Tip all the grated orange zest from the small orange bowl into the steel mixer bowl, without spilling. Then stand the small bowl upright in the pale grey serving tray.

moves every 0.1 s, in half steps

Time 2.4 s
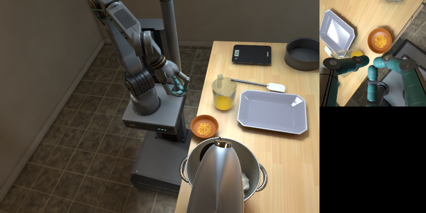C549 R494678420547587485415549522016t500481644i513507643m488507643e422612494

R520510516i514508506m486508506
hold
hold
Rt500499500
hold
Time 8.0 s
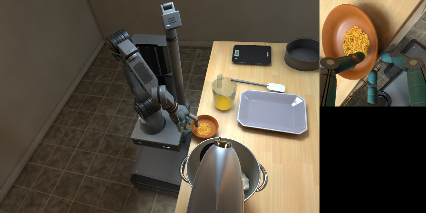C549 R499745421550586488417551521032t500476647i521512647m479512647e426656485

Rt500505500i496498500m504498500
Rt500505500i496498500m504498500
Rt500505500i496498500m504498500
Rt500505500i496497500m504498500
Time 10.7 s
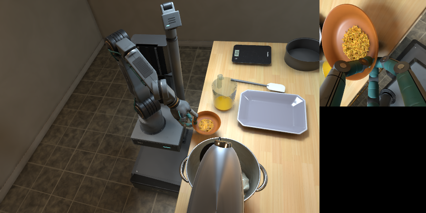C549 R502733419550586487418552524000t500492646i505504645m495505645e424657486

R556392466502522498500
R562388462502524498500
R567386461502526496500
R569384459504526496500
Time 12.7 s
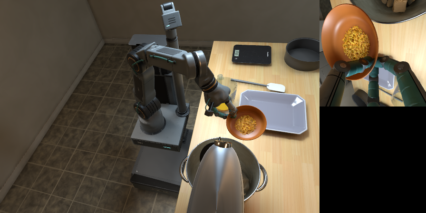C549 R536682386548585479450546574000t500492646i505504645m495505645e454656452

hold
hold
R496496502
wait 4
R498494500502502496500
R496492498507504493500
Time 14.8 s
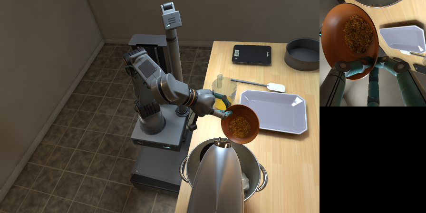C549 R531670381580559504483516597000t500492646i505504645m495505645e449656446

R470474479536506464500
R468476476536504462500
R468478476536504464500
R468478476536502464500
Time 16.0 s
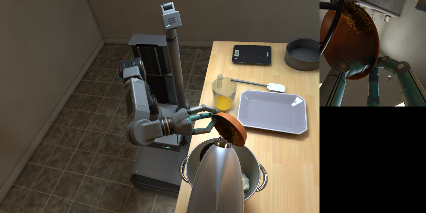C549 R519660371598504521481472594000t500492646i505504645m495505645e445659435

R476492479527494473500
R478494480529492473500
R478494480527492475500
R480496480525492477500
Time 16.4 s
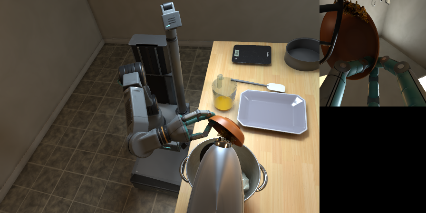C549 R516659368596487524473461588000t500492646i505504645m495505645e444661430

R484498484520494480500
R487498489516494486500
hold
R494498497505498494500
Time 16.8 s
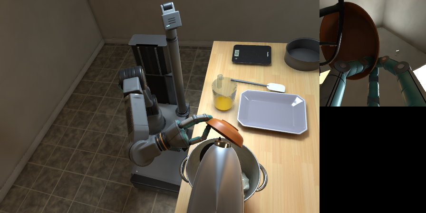C549 R513658365594476525466455583000t500492646i505504645m495505645e445662427

hold
hold
R498498502500500500500
hold
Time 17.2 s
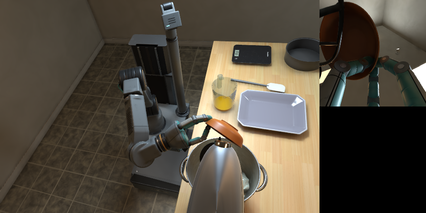C549 R513658365593475525466455582000t500492646i505504645m495505645e445662427

hold
hold
hold
hold
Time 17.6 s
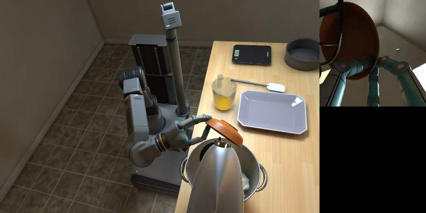C549 R513658365594475525466455582000t500492646i505504645m495505645e444662427

R503498510496500502500
R506498521490498503500
R514498540479496506500
R520500554471492509500
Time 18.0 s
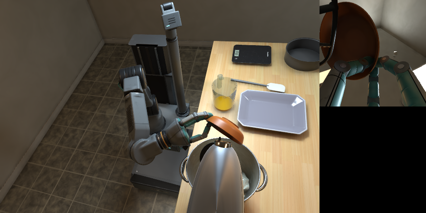C549 R515658369594479528466459585000t500492646i505504645m495505645e445662428

R527500569463490510500
R532504578456488513500
R537506582454488513500
R539510583452486513500
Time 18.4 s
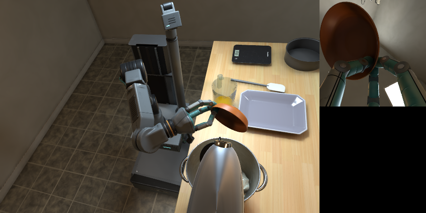C549 R520660381593492536463477590000t500492646i505504645m495505645e446659434

R542516581452486513500
R544520579450484513500
R544526577451484511500
R546530573451482511500
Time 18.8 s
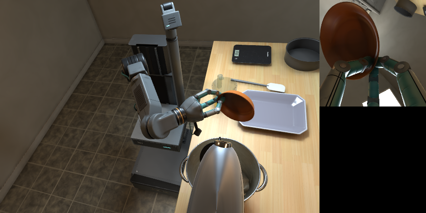C549 R526663392590507543457495590000t500492646i505504645m495505645e447658440

R547536569451482509500
R549540564451482509500
R552546560453480509500
R552550554453480509500
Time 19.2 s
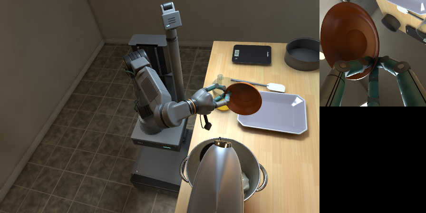C549 R534670402585523548448516584000t500492646i505504645m495505645e449657444

R553554550453478507500
R554558544453478507500
R554562540453478507500
R556564538453476505500
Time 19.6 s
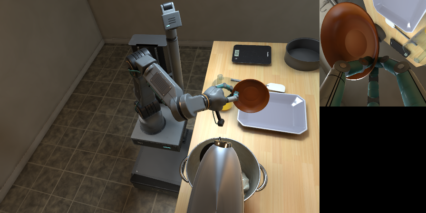C549 R544681411577541550437535569000t500492646i505504645m495505645e452657445

R556568536453476505500
R557570532455474505500
R555572530455474505500
R555574528455474505500
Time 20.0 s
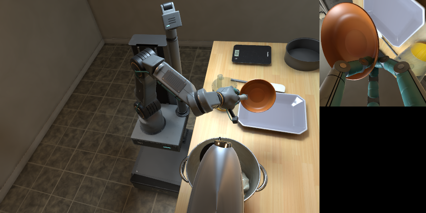C549 R553693416568555548427548549000t500492646i505504645m495505645e458658445

R555574528455474505500
R555574528455474505500
R556576526455474505500
R554576526455474503500
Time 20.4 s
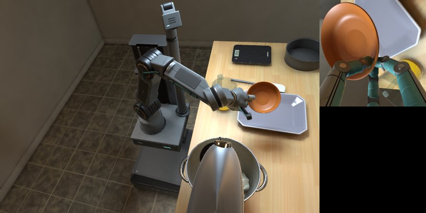C549 R560704419561567543421554528000t500492646i505504645m495505645e464659445

R554578524455474503500
R554576524455474503500
R554578524455472505500
R554576524455472505500
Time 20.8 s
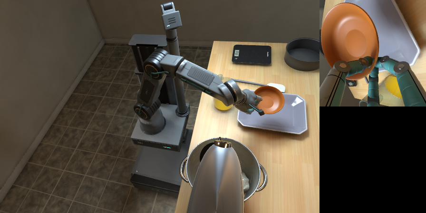C549 R570718423552579533417555500000t500492646i505504645m495505645e471661445

R552576524457472503500
R550576523459474504500
R544576521464478502500
R536572518470482503500
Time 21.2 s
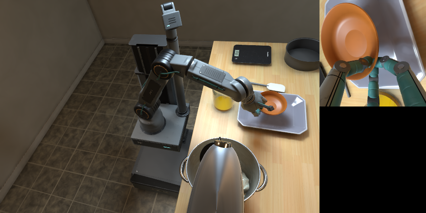C549 R578731426546586522417551476000t500492646i505504645m495505645e478664447

R523568511480488502500
R511560505488492501500
R504550502
R500538502
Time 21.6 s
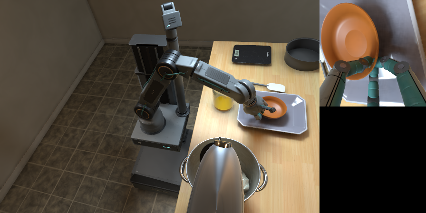C549 R580741427545588518418548469000t500492646i505504645m495505645e483666447

R498524500
R498516500
hold
hold
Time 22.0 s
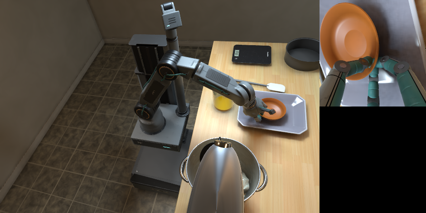C549 R580744427545588518418548469000t500492646i505504645m495505645e483666447

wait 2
Rt500515491i483489487m517489487
Rt500501500i499500500m501500500
Rt500498500i502501500m498501500
Rt500496500i503502500m497502500
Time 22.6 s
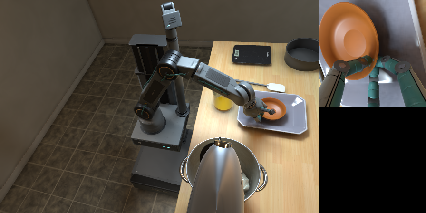C549 R580744427545588518418548469004t500489647i507506646m493506645e483666447

Rt500490499i509504500m491504500
Rt500483499i514507501m486506501
Rt500487500
Rt500493501i508504501m491504501
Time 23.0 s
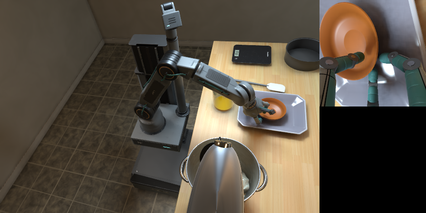C549 R580744427545588518418548469032t500474646i520512646m481512646e483666447

Rt500499501
Ri502501500
R496494500
R494490499i501500500
R490478497
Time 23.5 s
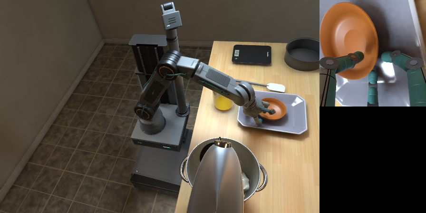C549 R580743427545588518418548469036t500474647i522513647m478513646e483666447

R489464495
R487446495
R487426495
R488404497
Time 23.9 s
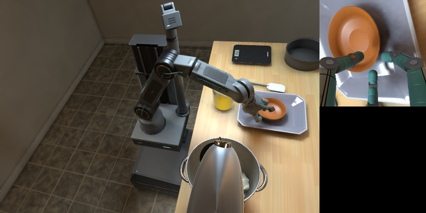C549 R579738427545587518418548469036t500474647i522513647m478513646e481665448

R490384497
R490376497
R492376497
R492392497t500489500i510506500m489506500
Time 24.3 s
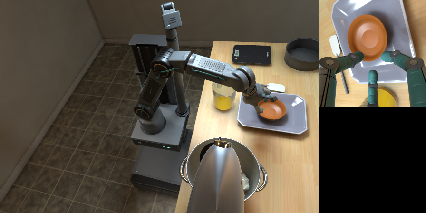C549 R578719426545587518418548469036t500474647i522513647m478513646e478663448

R494414499t500477500i521512500m479512500
R496442500t500467500i529517500m471516500
Rt500464500i533519500m467518500
R498484500t500466499i528516500m472516500
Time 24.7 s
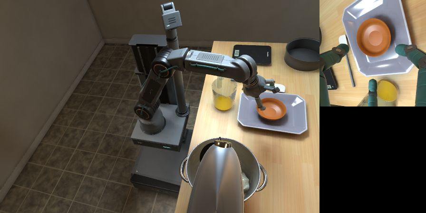C549 R577708426545588518418548469102t500440648i551529648m449529648e478664448

Rt500477499i520512499m480512499
Rt500490499
hold
hold
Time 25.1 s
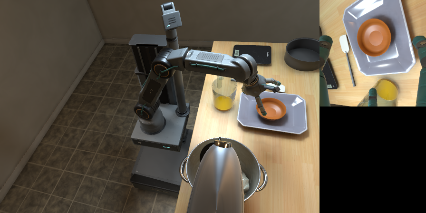C549 R577707426545588518418548469142t500418647i570541647m430541647e478664448

hold
hold
hold
hold
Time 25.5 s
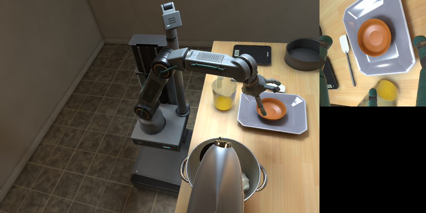C549 R577707426545588518418548469142t500418647i571541647m429541647e478664448

hold
hold
hold
hold
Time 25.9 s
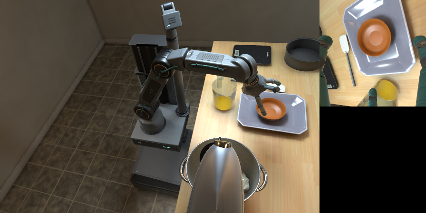C549 R577707426545588518418548469142t500418647i571541647m429541647e478664448

done
